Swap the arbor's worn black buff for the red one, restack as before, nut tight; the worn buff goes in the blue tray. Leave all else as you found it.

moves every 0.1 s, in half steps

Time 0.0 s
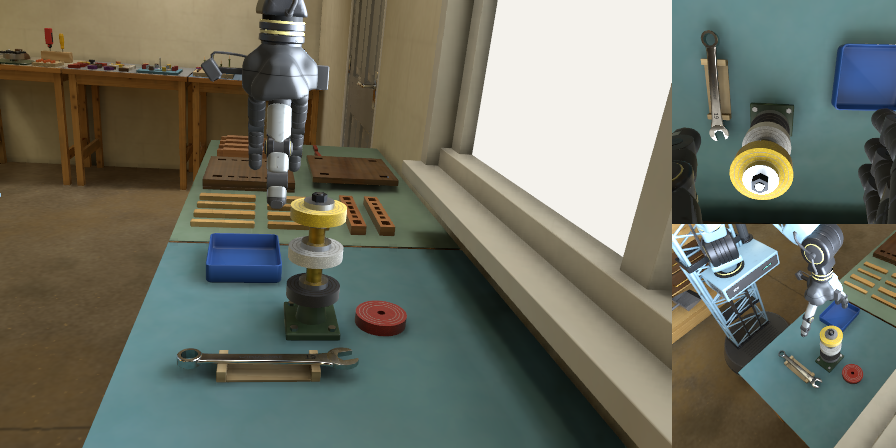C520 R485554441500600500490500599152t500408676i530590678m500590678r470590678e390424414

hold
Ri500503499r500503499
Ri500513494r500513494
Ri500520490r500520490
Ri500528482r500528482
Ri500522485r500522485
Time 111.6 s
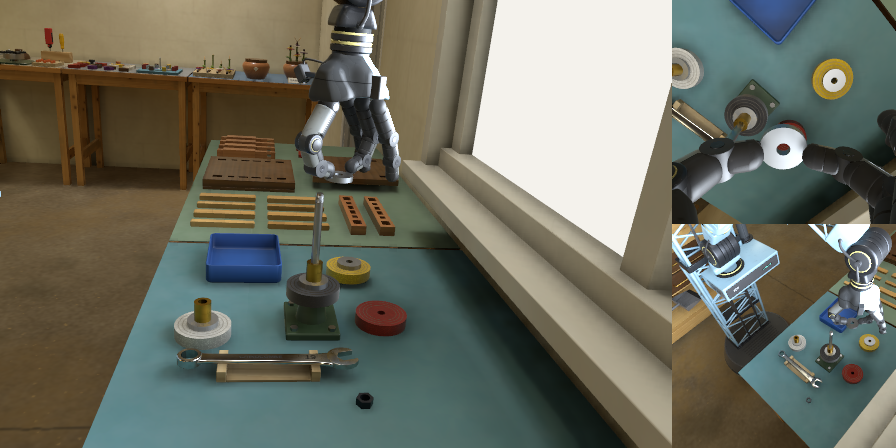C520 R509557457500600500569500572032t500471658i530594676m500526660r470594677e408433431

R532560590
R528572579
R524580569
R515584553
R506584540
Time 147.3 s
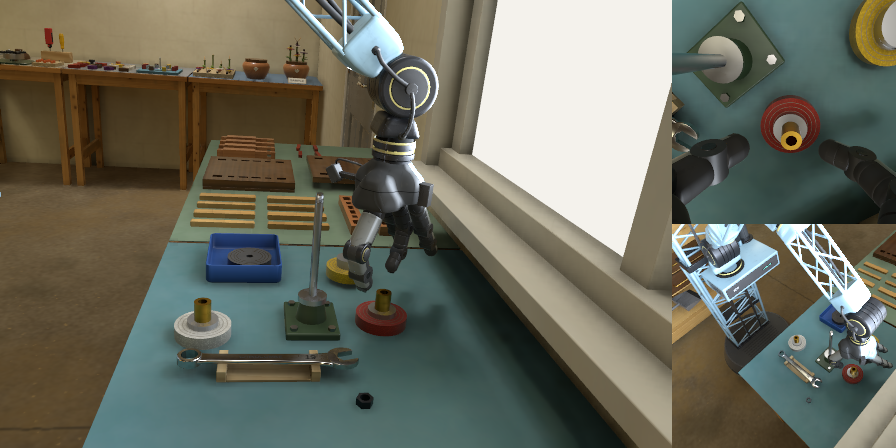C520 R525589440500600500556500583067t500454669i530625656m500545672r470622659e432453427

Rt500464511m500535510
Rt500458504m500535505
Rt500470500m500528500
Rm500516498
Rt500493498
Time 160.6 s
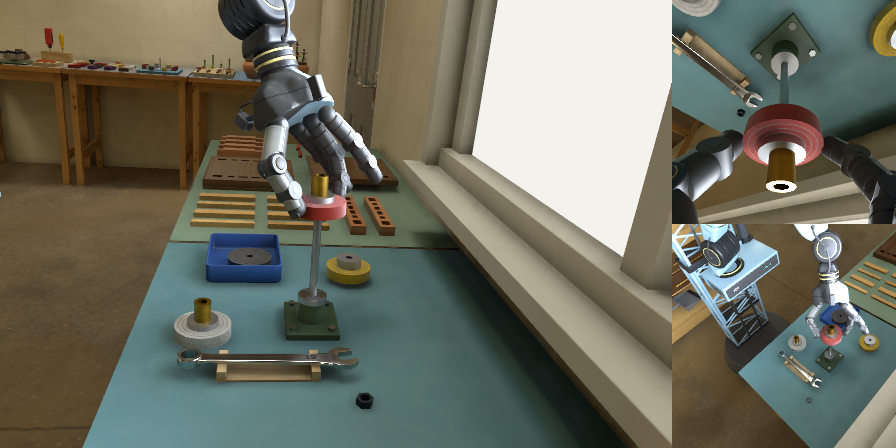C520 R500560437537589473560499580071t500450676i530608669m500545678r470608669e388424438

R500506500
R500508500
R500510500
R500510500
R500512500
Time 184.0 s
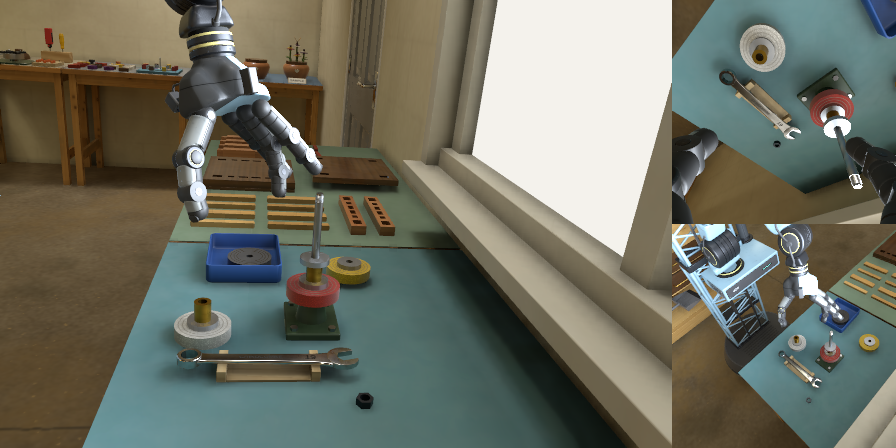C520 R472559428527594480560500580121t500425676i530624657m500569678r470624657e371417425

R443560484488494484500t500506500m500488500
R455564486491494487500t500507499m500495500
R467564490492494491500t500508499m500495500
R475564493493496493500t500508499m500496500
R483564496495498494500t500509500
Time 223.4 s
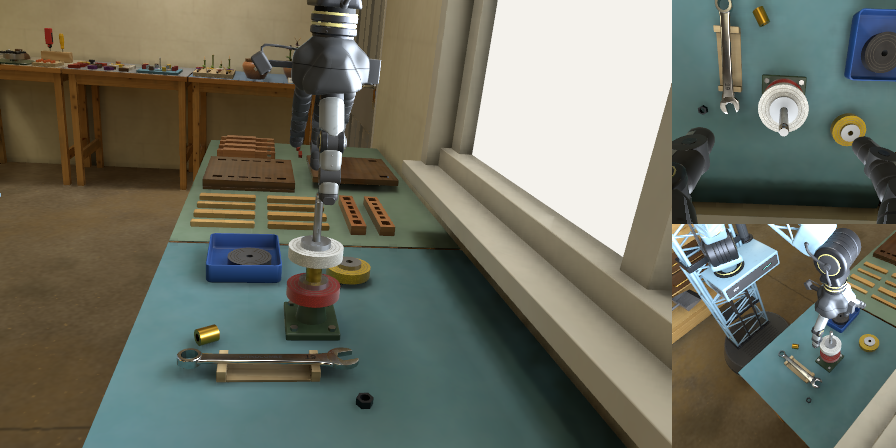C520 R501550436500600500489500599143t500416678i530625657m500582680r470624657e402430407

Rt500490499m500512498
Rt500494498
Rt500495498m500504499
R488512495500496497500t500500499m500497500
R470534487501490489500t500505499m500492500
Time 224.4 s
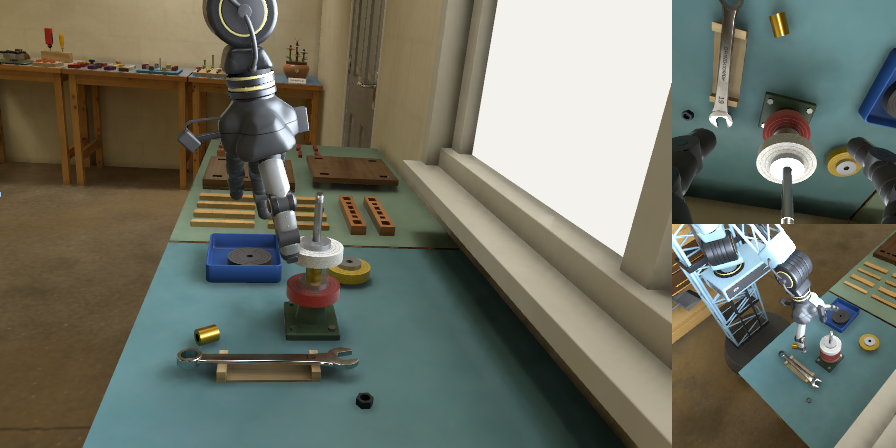C520 R484571428521597508466500594124t500423676i530625657m500571678r470624657e389424403

R438570470508478476500t500507500m500489500
R446564476510480481500t500507500m500488500
R450560475511482482500t500508500m500488500
R453556475509482484500t500508499m500488500
R454554479511482485500t500509499m500488500
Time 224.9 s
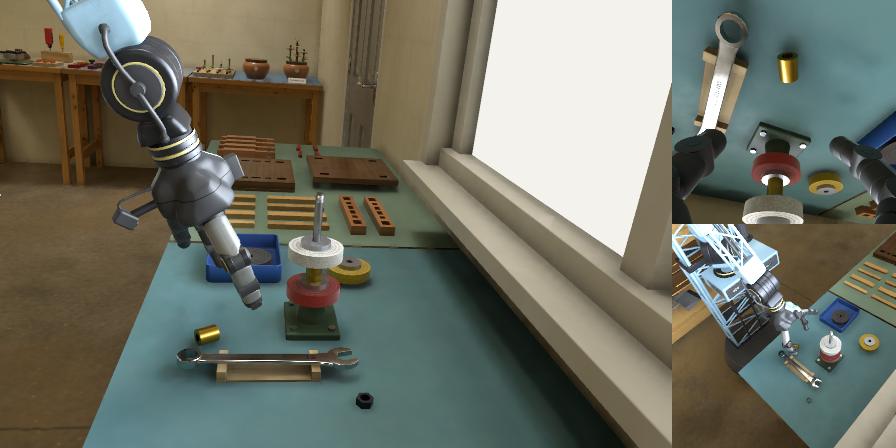C520 R471586422535592519451500587096t500434676i530625657m500553678r470624657e387426389

R456552481511482485500t500509500m500489500
R457552476511484485500t500509500m500488500
R466540482508488488500t500510500m500488500
R483522493t500510500m500488500
R494506500501498499500t500510500m500488500
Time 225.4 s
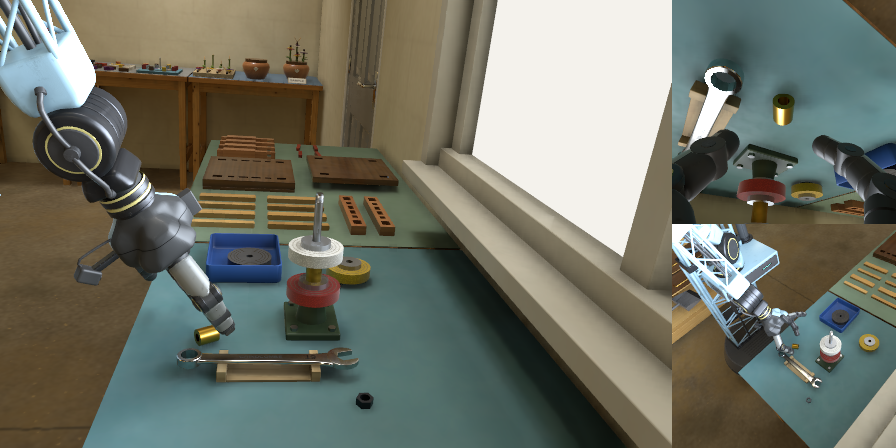C520 R464595419541587529442500582067t500446676i530625657m500536678r470624657e389434369

Rt500510500m500495500
Rt500511500m500495500
Rt500512500m500497500
Rt500512500
R500504497t500512500
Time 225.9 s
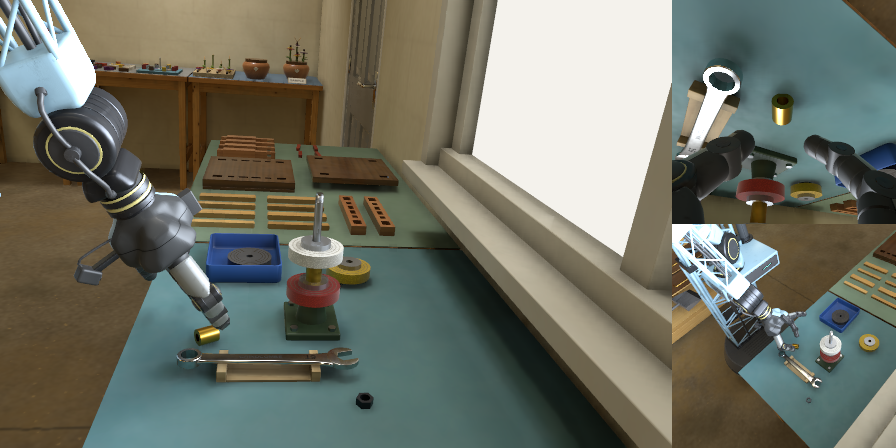C520 R464595419541587529442500581045t500461676i530625657m500529678r470624657e389435369

R500512497t500501500m500497500
R499518499500498500500t500503499i500496503m500492498r500497503
R499520499t500502500i500500501m500500501r500501500
R499518499t500501500m500501500
R500520500t500504499i500500501m500497499r500499501
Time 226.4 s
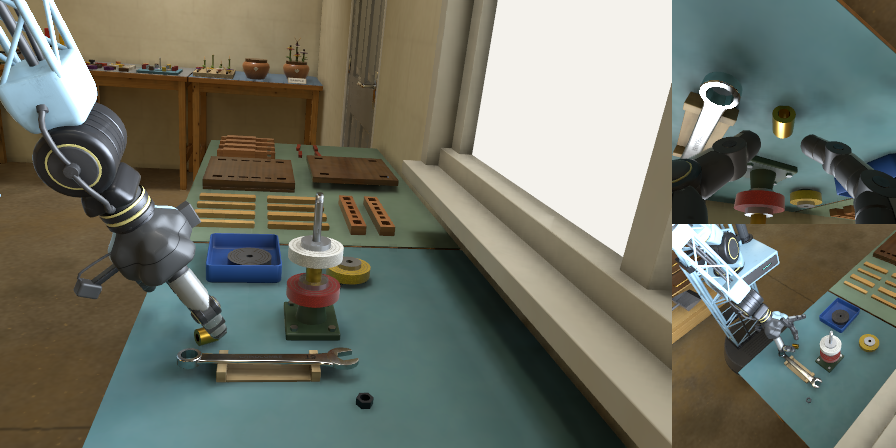C520 R464600418540587530441500581038t500465676i530624658m500527678r470624658e392437367

R501520501t500501500i500502499m500502500r500500499
R500520500r500501499
R499518499t500502500i500499501m500498500r500501499
R499518501t500505499i500495504m500492498r500499501
R500516500t500507499i500492507m500489497r500494505
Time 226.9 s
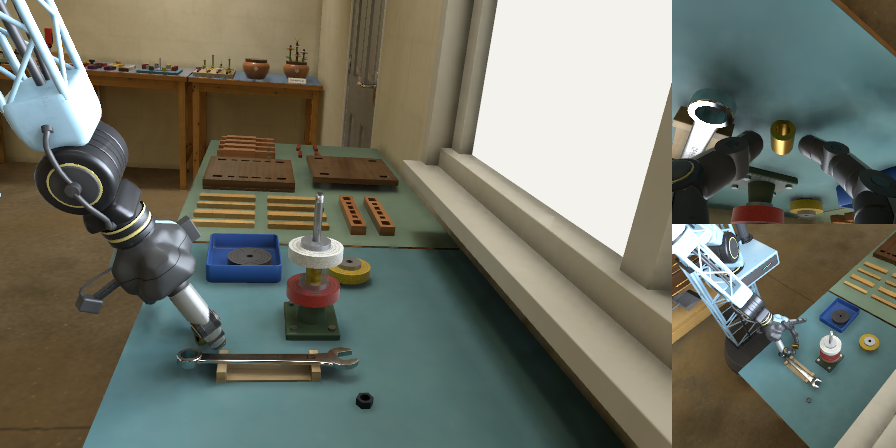C520 R463605419540587530441500581030t500469675i530620661m500522677r470620661e398440368

R500508500t500501501i500503497m500504501r500504496
Rt500499501i500505496m500508502
Ri500508493m500509502r500505496
Rr500505496
Rt500502500m500499500
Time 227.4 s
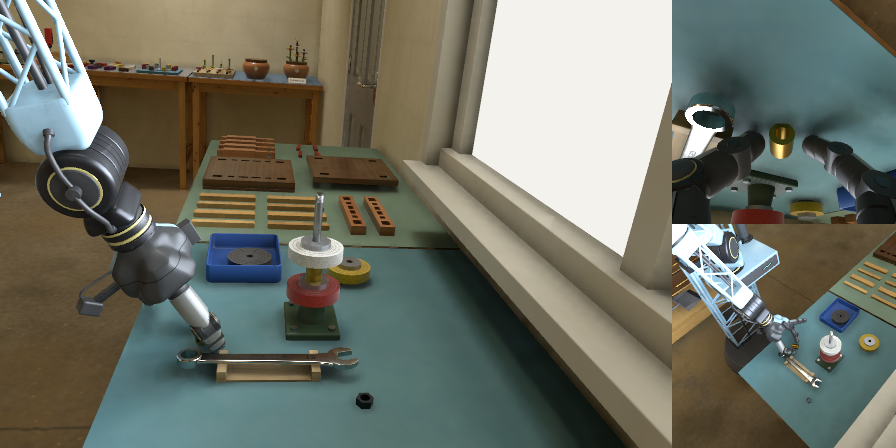C520 R463605418540587530441500581035t500470676i530624657m500528678r470623659e399440368

R500502500t500505500i500501499m500496500
R501504499r500502498
Rt500505500m500496500
Rt500505500m500496500
Rt500505500m500496500
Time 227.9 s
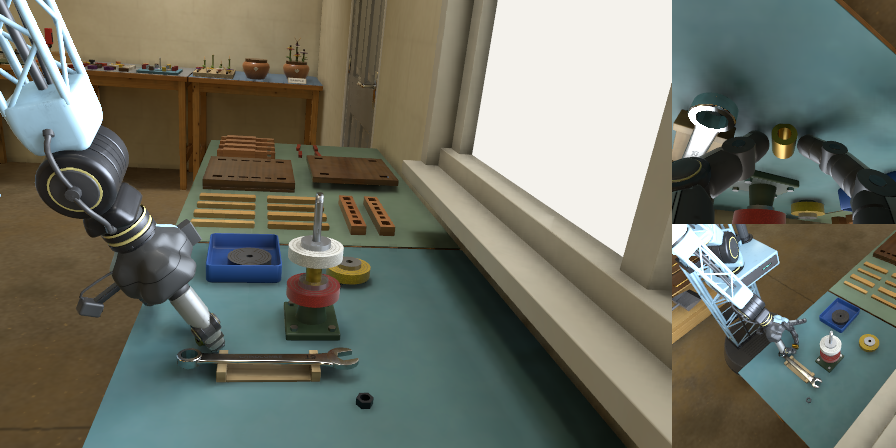C520 R464605418541587529441500581025t500474676i530625657m500522678r470622659e399440368

Rt500505500m500496500
Rt500505500m500496500
Rt500505500m500496500
R499502501t500502500m500501500
Rt500504498i500498501m500495498r500501498
R499500501t500507497i500495504m500490496r500498502
R499496501t500510496i500493506m500485494r500494505
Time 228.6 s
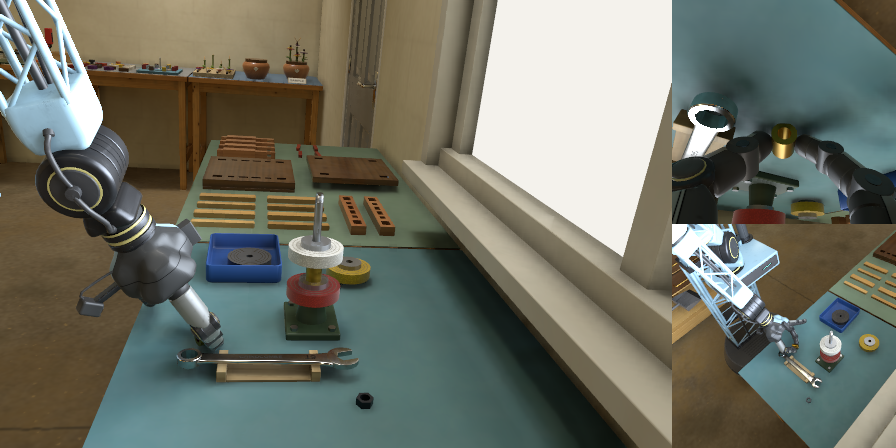C520 R464605418541587529441500581019t500478676i530622659m500519678r470620661e399440368

R500488500t500508498i500492506m500488496r500492506
R500478500500500503500t500504499i500492506m500493498r500492506
R501464501494500508500i500492506m500494498r500494504
R501450501489500515500i500492505r500495503
R503438503486500518500i500492505m500492497r500496503
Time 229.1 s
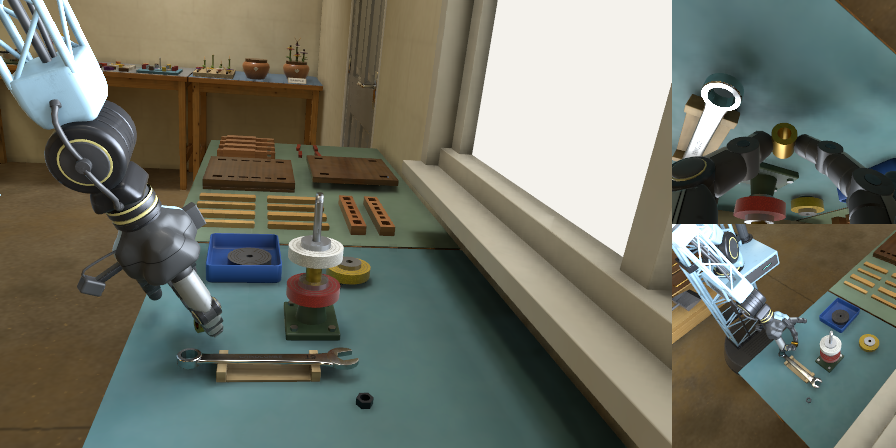C520 R464599418536590526441500581018t500478676i530611667m500519678r470610668e393434373

R503430500486500518500t500506498i500492505m500491497r500494504e446450562
R503416500491500514500i500492505m500489496r500494504e432452558
R503400503495502510500t500508497i500492505m500487495r500497501e416452556
R504390502497506505500t500509497i500492504m500486495r500498501e409452563
R508386503497512505500r500498501e414456577
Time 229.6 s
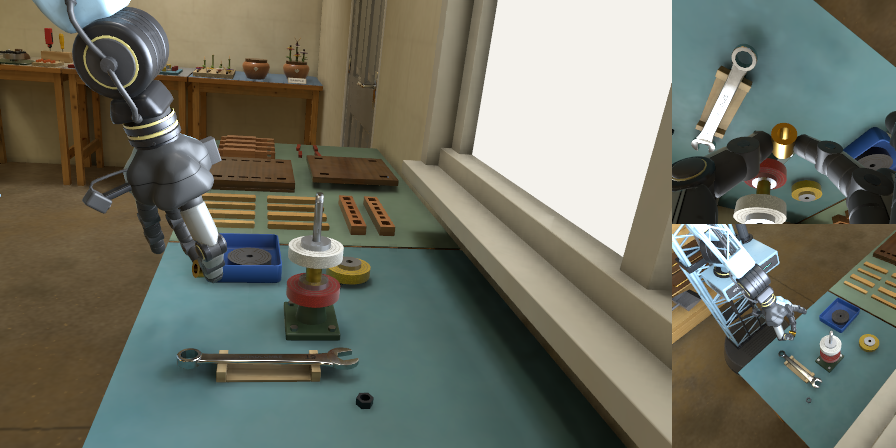C520 R464577418527595519443500582017t500478676i530599674m500519677r470604672e374422389

R515392508494522511500r500495502e434464591
R522400510492532518500i500497501r500496502e458476585
R526422511490538522500e491490556
R528444510489540523500r500496502e520502520
R528466510490542525500e544510493
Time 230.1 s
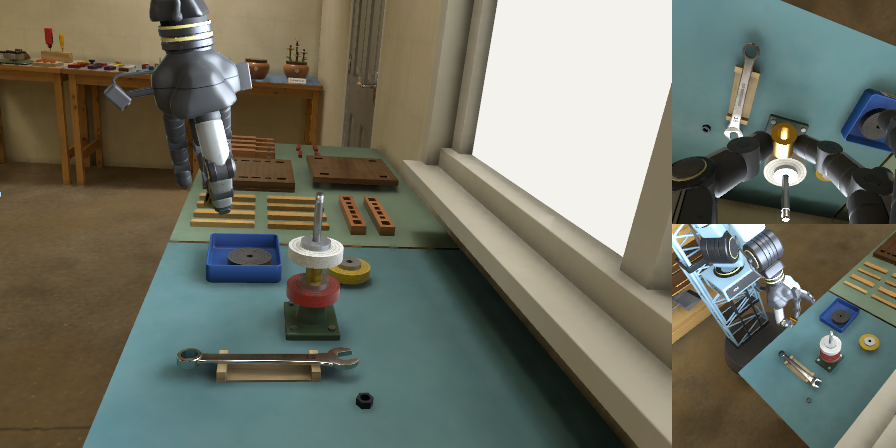C520 R469554421516598506466499594017t500478676i530594676m500518677r470600674e366417405

R529480509493542525500
R528490510494540527500
R528492510496540525500r500498501
R528492510499542525500
R526492509501542526500
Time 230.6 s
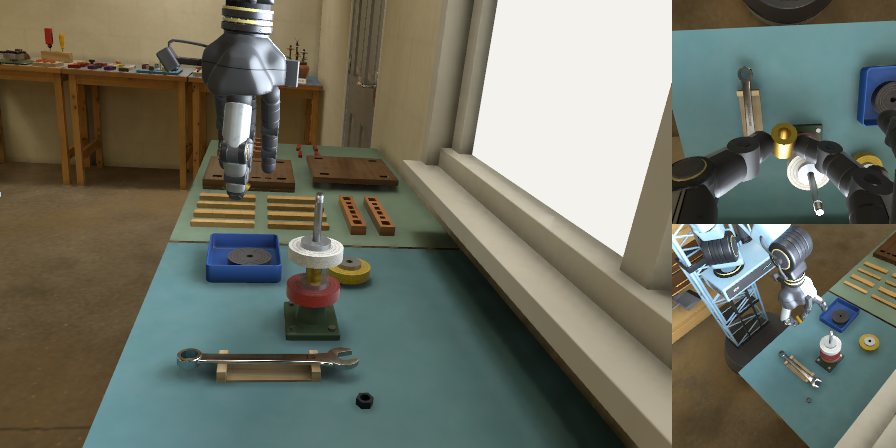C520 R475551423495600500502500600017t500478676i530594676m500518677r470596676e382422400

R526494509503540527500
R526494509504540526500
R526494509506540524500
R525492507507542523500
R527494506510542523500
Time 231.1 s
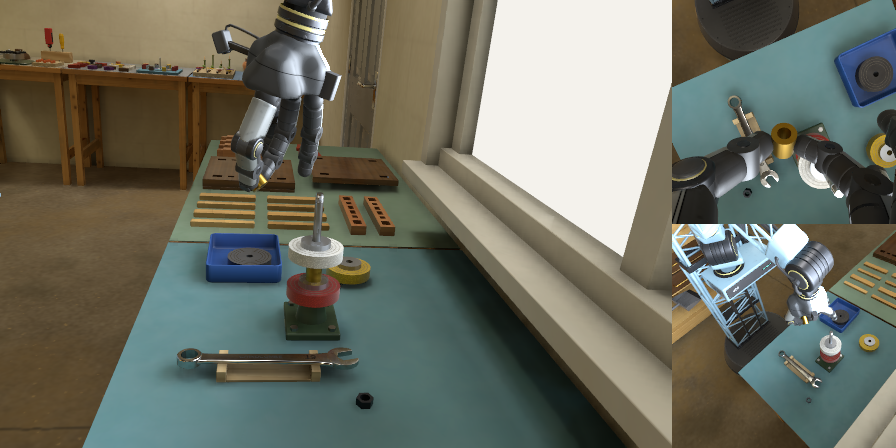C520 R481549425475596510538500593017t500478676i530594676m500518677r470595676e398430395

R526494509513540523500
R525494507514540522500
R524494506514540522500
R524494506516542521500
R524494506519542518500
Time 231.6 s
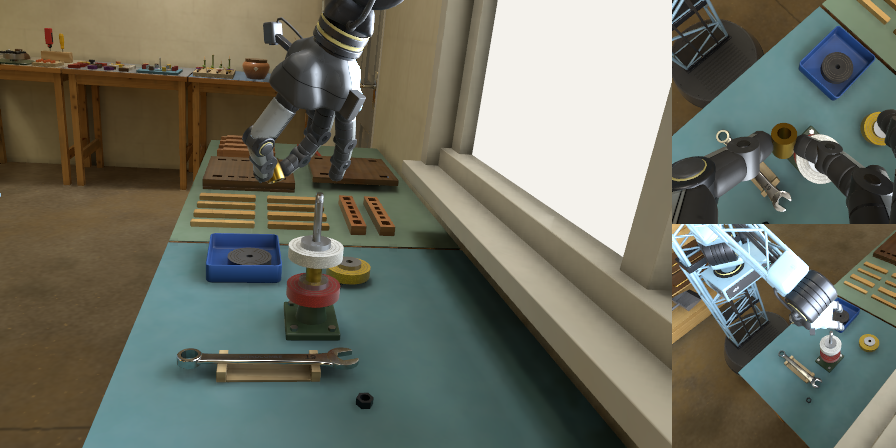C520 R487547428464588532568501574017t500478676i530594676m500518677r470595677e409438389

R522494504519542515500
R521492505519540515500
R522494507522542515500
R522494507525542513500
R520494504525542510500
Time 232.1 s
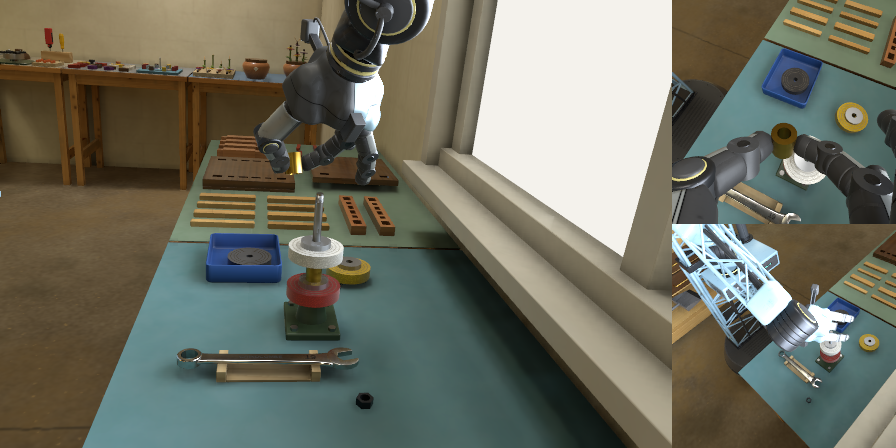C520 R493545430470575559589501545017t500478676i530594676m500518677r470595677e411442381

R520494504524542508500
R521494505525542507500e481504461
R519494507525542504500e478504461
R517494507525540504500
R517494507524538503500
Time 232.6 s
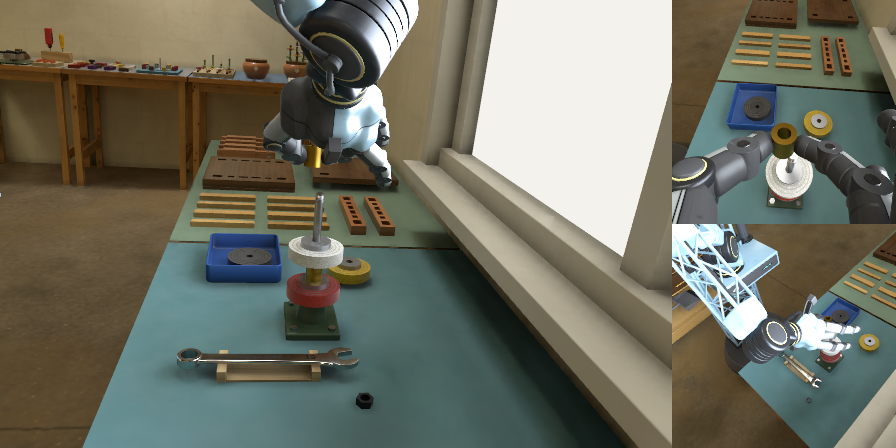C520 R499544432491559580599501511017t500478676i530594676m500518677r470595677e406443372

R514496506520532501500
R510498505514524498500
R503498503507514499500
R501498501
hold
